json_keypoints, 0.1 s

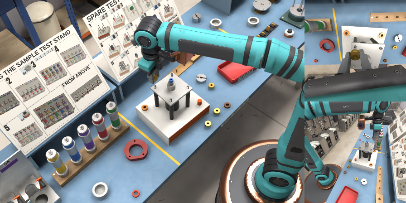R 610 93 248, 0 0 -100, -4 -100 0, 24. Camera 134 782 1216, 35 -49 -80, -86 -50 -7
{"arm": {"points": [609.7, 93.3, 367.9, 610.6, 115.3, 247.9, 608.6, 71.2, 247.9]}}

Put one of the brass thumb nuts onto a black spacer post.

{"arm": {"points": [609.7, 93.6, 349.2, 610.0, 103.6, 229.2, 609.1, 83.6, 229.2]}}
